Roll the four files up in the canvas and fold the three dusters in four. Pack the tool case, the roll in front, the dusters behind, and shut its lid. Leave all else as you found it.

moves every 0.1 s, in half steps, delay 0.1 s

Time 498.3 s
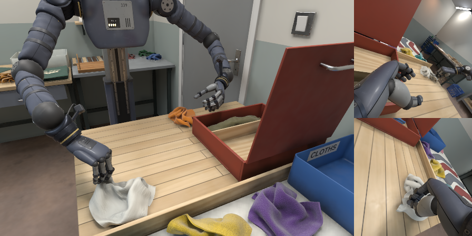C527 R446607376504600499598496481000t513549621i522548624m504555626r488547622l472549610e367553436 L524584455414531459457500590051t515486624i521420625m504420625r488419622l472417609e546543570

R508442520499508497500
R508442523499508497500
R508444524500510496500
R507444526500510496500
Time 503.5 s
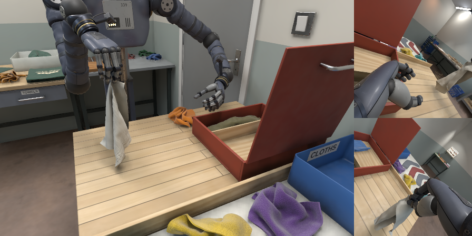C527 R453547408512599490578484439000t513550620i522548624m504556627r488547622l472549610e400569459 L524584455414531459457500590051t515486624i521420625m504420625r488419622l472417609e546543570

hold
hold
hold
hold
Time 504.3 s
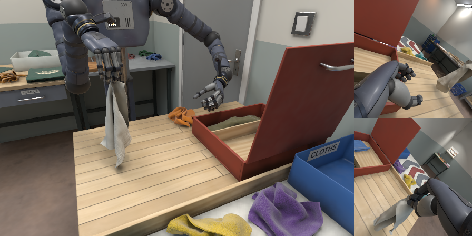C527 R453547408512599490578484439000t513550620i522548624m504556627r488547622l472549610e400569459 L523584455416537461458500591047t515483624i521422625m504421625r488421622l472419609e549539569

L471492487515502472500t500503500m500501500e545434470
L473492488514502473500e546426461
L478492491511502479500e537436461
L484496496508502484500
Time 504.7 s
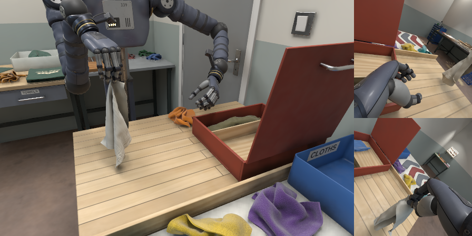C527 R453547408512599490578484439000t513550620i522548624m504556627r488547622l472549610e400569459 L517583452424556468460498592045t515483624i521423625m504422625r488422622l472420609e558525562

L485496499507502488500
L488496498507502488500e511474479
L482496495508502484500e504494484
L476496490511502479500
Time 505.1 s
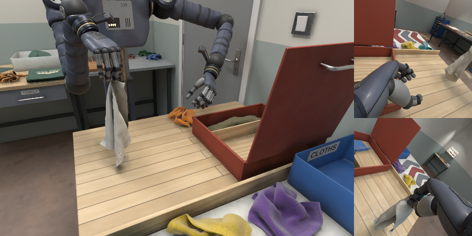C527 R453547408512599490578484439000t513550620i522548624m504556627r488547622l472549610e400569459 L513582452431567473461497592046t515484624i521423625m504422625r488422622l472420609e560520557

L472494485513502475500
L469494486515502472500
L469494486515502472500
L467494485511500474500
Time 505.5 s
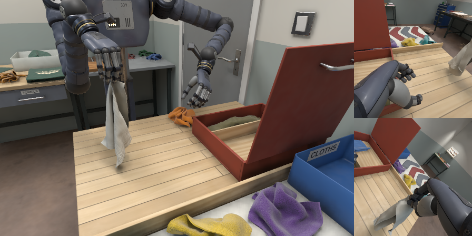C527 R453547408512599490578484439000t513550620i522548624m504556627r488547622l472549610e400569459 L508582449443580480462495592046t515484624i521423625m504422625r488422622l472420609e559526552

L459496483508496480500
L450496478506490489500
L444496477502484496500
L441500475501482498500
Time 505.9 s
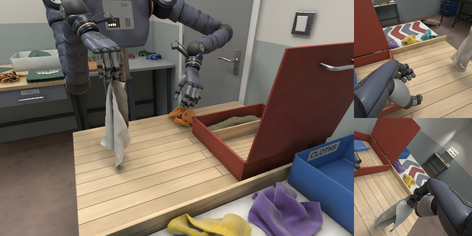C527 R453547408512599490578484439000t513550620i522548624m504556627r488547622l472549610e400569459 L498581444454587482455495589046t515484624i521423625m504422625r488422622l472420609e556535542

L441500475499482497500
L441500475499482497500
L441500475501484498500e457546439
L441500475501484498500e452542436
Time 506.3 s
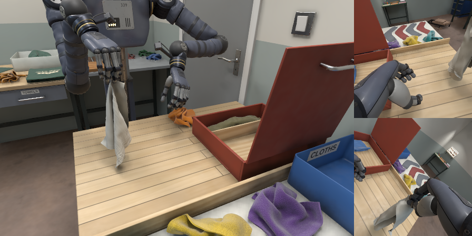C527 R453547408512599490578484439000t513550620i522548624m504556627r488547622l472549610e400569459 L487581439458587476445496583046t515484624i521423625m504422625r488422622l472420609e547547530

L443502475498482499500e448542443
L446504474495482502500e446542453
L450504476491482504500e448540466
L455504478485480510500e450538483
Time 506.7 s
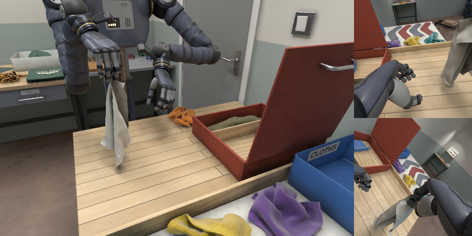C527 R453547408512599490578484439000t513550620i522548624m504556627r488547622l472549610e400569459 L475581433461587469434497575046t515484624i521423625m504422625r488422622l472420609e536555519

L457506479482480513500
L459508479481480515500
L458510476481480515500
L458510476481480515500
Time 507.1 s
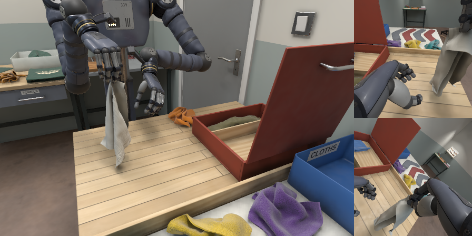C527 R453547408512599490578484439000t513550620i522548624m504556627r488547622l472549610e400569459 L466582428459578452424499565046t515484624i521423625m504422625r488422622l472420609e525564519

L461508479482482513500e450528496
L470506484486486509500
L481504488490490506500
hold
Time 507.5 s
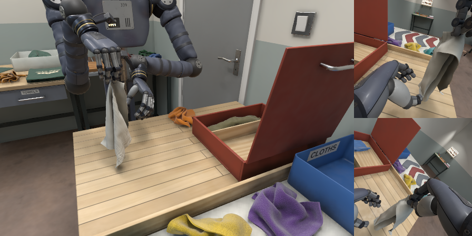C527 R453547408512599490578484439000t513550620i522548624m504556627r488547622l472549610e400569459 L459584423460567438416500555046t515484624i521423625m504422625r488422622l472420609e516569518

hold
hold
hold
L497504496t500499500r500503500l500503500
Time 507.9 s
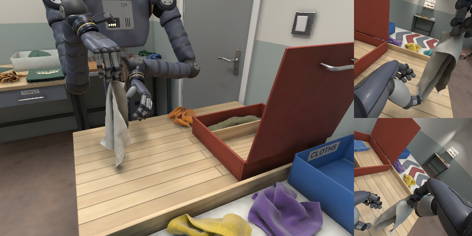C527 R453547408512599490578484439000t513550620i522548624m504556627r488547622l472549610e400569459 L458584422460567438416500554046t515484624i521423625m504422625r488422622l472420609e516569518

L495510493t500490499i500504500m500502500
L491518486t500497500i500502500m500503500l500502500
L491522484t500490499i500505500l500501500
L490524481t501480495i500511498m500507499
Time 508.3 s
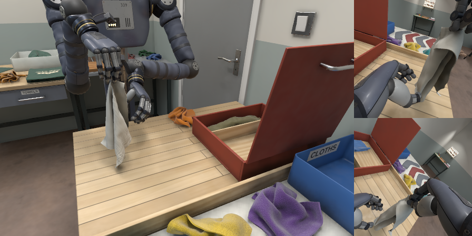C527 R453547408512599490578484439000t513550620i522548624m504556627r488547622l472549610e400569459 L457588419459567438416500554035t515476624i521427625m504425625r488425622l472423609e514569517

L488524480t500503500i500500501m500501500
L488524480i500497501
L489524483t499514503i500494501e489500487
L491520486
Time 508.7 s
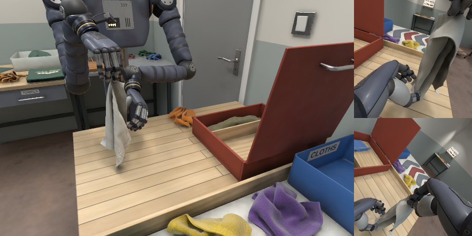C527 R453547408512599490578484439000t513550620i522548624m504556627r488547622l472549610e400569459 L454593416460567438416500554038t515479624i521426626m504426625r488425622l473423609e510570515

L495512488
L498506495
hold
hold
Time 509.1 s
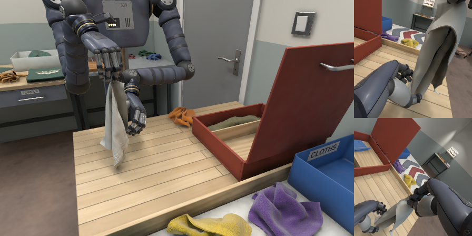C527 R453547408512599490578484439000t513550620i522548624m504556627r488547622l472549610e400569459 L454594414460567438416500554040t515481624i521426625m504426625r488425622l473423609e509570514

hold
hold
hold
hold
